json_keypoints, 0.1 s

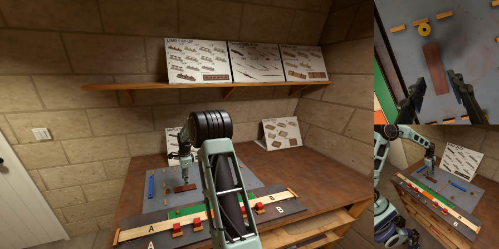R 566 -5 91, -1 0 -100, 100 0 -1, 48. Base. Camera 11 113 691, 90 -21 -39, -23 -97 0
{"arm": {"points": [567.2, -4.5, 210.9, 531.6, -4.9, 91.4, 599.8, -4.9, 90.5]}, "base": [0.0, 0.0, 0.000]}

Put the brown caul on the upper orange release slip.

{"arm": {"points": [565.8, -4.6, 211.5, 531.1, -5.0, 91.7, 599.3, -5.0, 91.3]}, "base": [-0.1, 0.1, 0.000]}
